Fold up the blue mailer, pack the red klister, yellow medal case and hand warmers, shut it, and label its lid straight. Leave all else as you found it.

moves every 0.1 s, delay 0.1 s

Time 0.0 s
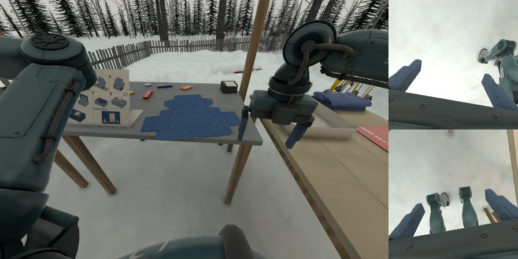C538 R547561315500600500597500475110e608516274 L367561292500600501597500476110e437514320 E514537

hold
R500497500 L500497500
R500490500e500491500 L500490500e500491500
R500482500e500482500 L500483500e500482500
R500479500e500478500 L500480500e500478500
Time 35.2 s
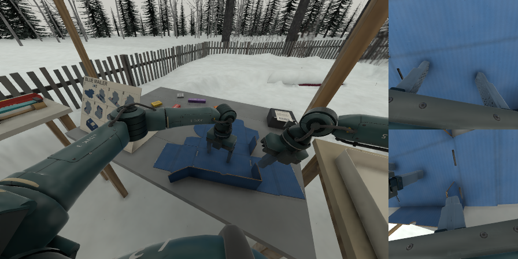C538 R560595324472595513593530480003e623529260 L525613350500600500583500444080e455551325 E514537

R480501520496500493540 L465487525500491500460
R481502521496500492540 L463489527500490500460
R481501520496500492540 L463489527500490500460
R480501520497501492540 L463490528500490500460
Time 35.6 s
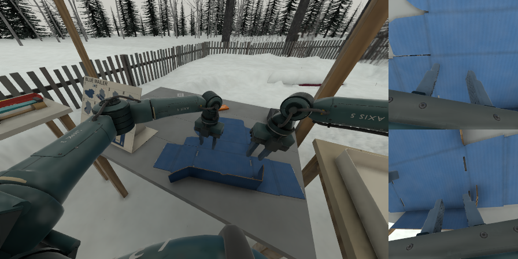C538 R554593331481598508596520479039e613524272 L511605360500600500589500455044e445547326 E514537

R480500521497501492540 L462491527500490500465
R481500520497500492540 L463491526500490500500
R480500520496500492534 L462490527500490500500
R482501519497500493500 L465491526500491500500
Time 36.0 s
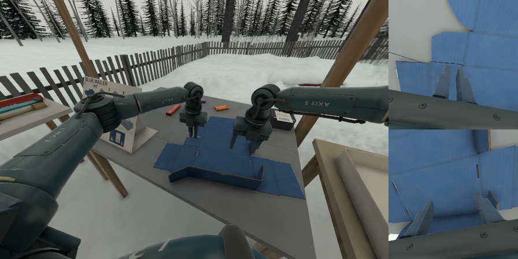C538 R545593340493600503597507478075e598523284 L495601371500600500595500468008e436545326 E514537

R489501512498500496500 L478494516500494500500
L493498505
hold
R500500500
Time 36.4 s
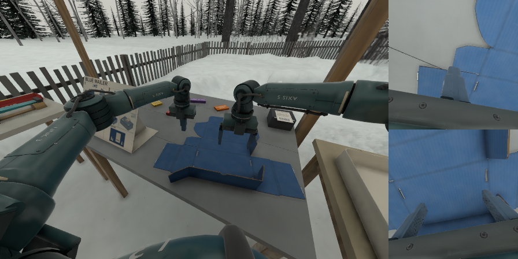C538 R540593345500600499597500477100e588524290 L485598378501600499597499477000e433544325 E514537

L500501500
hold
R500500499
L500501500
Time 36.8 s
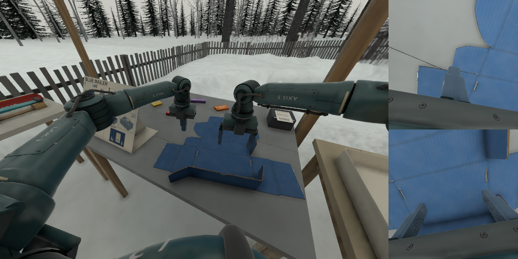C538 R540593345500600499597500477100e588524290 L485598378501600500597499477000e433544325 E514537

R500500499
L500501500
R500500500
hold
R500510499 L498509501
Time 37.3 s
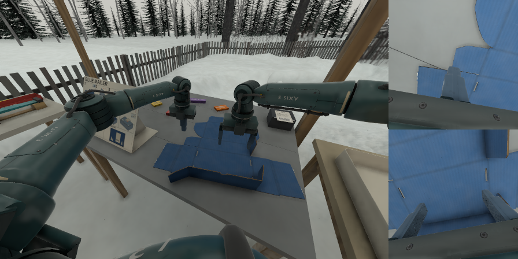C538 R540593345500600499597500477100e588523290 L485599378500600500597499477000e433544325 E514537

R499528498500500499500 L494523503
R499541497e498515504 L491533505
R498543497 L492533505
R499537497501500500500 L496528503
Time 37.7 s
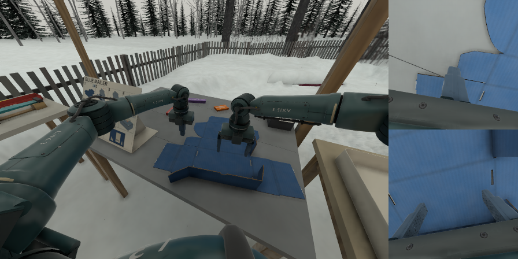C538 R540605344500600499597499477100e587528291 L483609379500600499597500477000e432548325 E514537

R499529498 L500523500
R500522499 L501515499
R500520500
R501516500 L503502500
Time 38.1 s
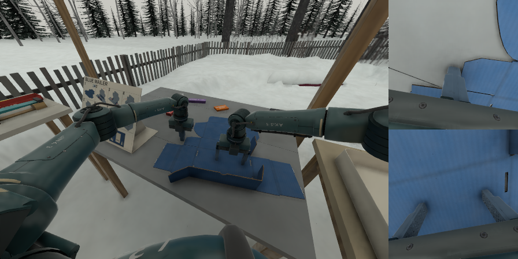C538 R539616344500600500597500477099e587534293 L482617379500600500597500477000e433552325 E514537

R501517500 L507502500500500501500
L509502500
hold
L504502500498500495500
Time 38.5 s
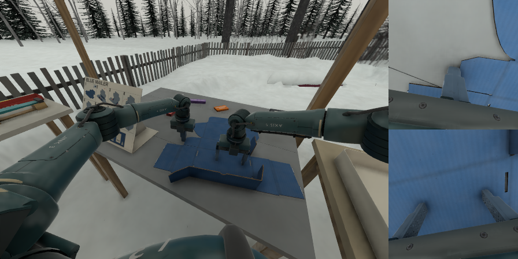C537 R539616344500600501597500477099e587535293 L484617379499600500597501477000e435553326 E514537

L504501500497500488500
L504500500495500483500
L505499500495501481500
L505498500495501481500
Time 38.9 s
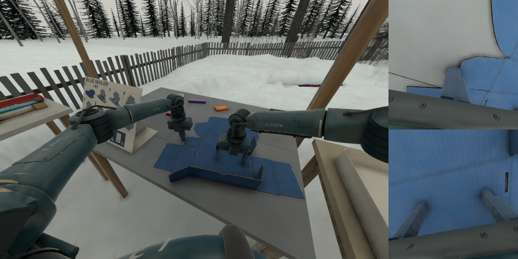C537 R540616344500600500597500477099e587535293 L484616379515599496596484478000e430554324 E514537

L505496500495500482500
L506492500496500486500
L508485499
L512481498499501497500
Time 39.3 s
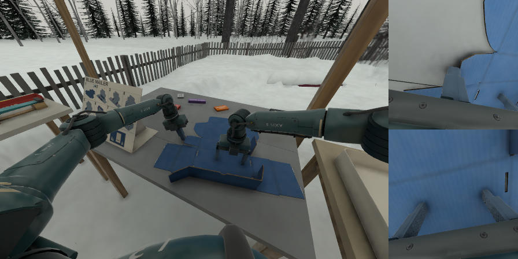C537 R540616344500600500597500477099e587535293 L485613379536593492590463479000e425557322 E514537

L516481497
L524485495
L535491492
L541496491
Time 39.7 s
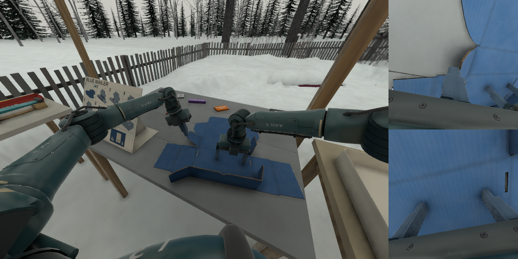C537 R540616344500600500597500477099e587535293 L491606378537592491590462479000e426555323 E514537

L540498492
L537504492
L535514493
L529522494500500503500
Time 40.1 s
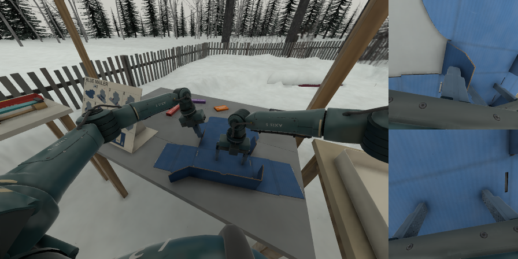C537 R539616344500600500597500477099e587535293 L507605374537592491590462478000e435554325 E514537

L523526496502500509500
L515521498503500509500
L507510500501500505500
L497495503
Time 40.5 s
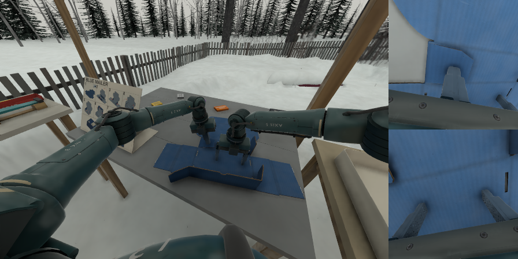C537 R539616344500600500597500477099e587535293 L516614372528596494593471477000e445556326 E514537

L490478506
L485467508501500502540
L485468508501500505540
L487475508502500509540
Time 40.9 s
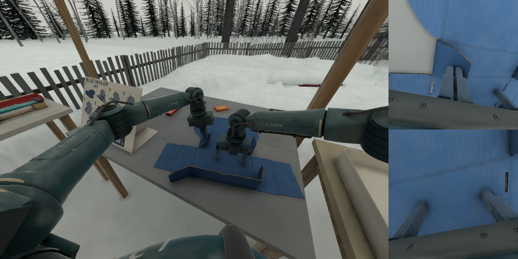C537 R539616344500600500597500477099e587535293 L512604373526597494594474477007e443552326 E514537

L488480509503499512538
L490483509503500514500
L490483509503500515500
L493488508503500512500
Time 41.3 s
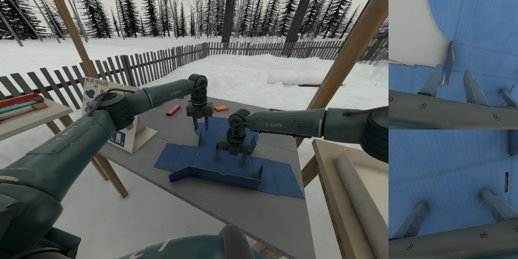C537 R539616344500600500597500477099e587535293 L507594376508600498597492477044e447544327 E514537

L497495505
L499501503500500502500
L500502502
hold
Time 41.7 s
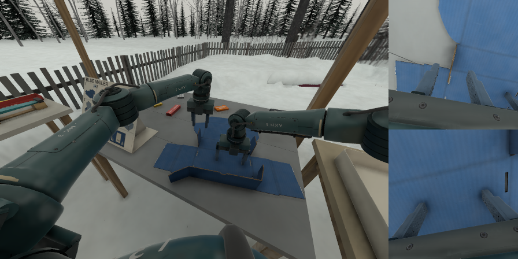C537 R539616344500600500597500477099e587535293 L505591377500600500597500477050e451540327 E514537

hold
hold
L501503503
L501503504
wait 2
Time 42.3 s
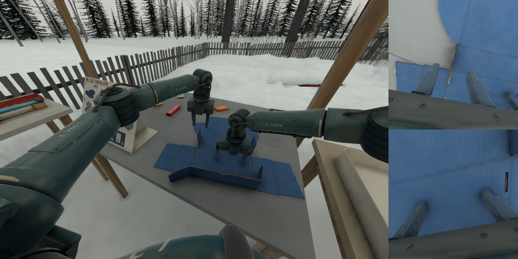C537 R539616344500600500597500477099e587535293 L505592378500600500597500477050e452540327 E514537

hold
L500513503499500500480
L501525504
L502531504
L502528504
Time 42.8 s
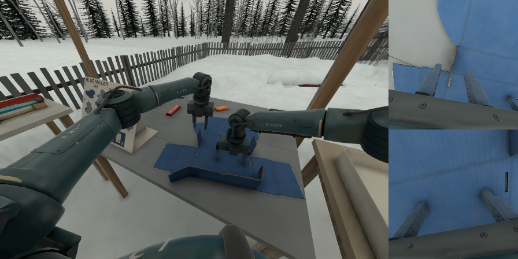C537 R539616344500600500597500477099e587535293 L505596378500600500597500477039e452543327 E514537

L501518503
hold
hold
L500502501499500500470
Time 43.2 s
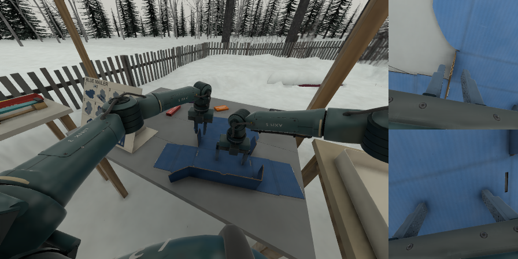C537 R539616344500600500597500477099e587535293 L506603379500600500597500477030e454546327 E514537

hold
hold
L501502502
hold
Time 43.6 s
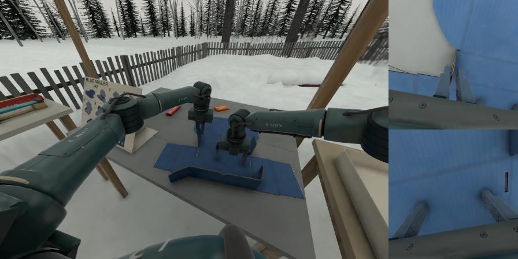C537 R539616344500600500597500477099e587535293 L505603379500600499597500477007e454546327 E514537

hold
L499501501500500500500
L498497495502500500500
L496492487504501500500
